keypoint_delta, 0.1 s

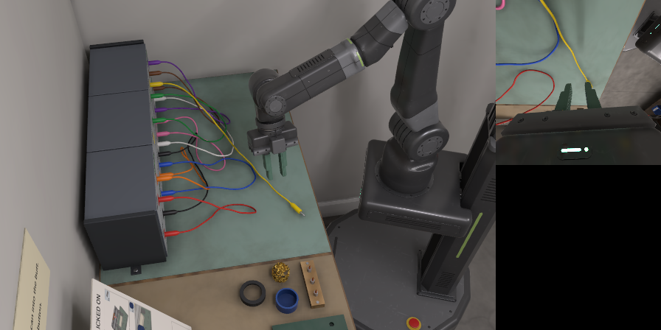R 60 1048 857, 11 94 -32, 95 0 32, 24. Base. Camera 1130, -1 77 64, 100 1 0

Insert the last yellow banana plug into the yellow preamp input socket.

R525520467515501498509501510 B500500500
